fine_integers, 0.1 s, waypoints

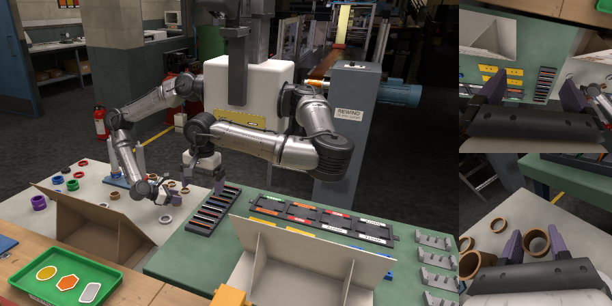R 119 -281 52, -69 57 -44, 64 77 0, 45. L 446 44 388, 0 0 -100, 0 -100 0, 94. Base. Camera 1111 425 865, -82 -37 -44, -42 91 2
11935,-28057,5229,-6981,-19323,-4334,4463,44635,4443,38781,31402,10,3,9400,0,0,0

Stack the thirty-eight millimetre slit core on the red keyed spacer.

11713,-29011,9783,-6929,-19346,-4257,3442,44635,4393,38786,31398,3,2,9400,-26,-9,7
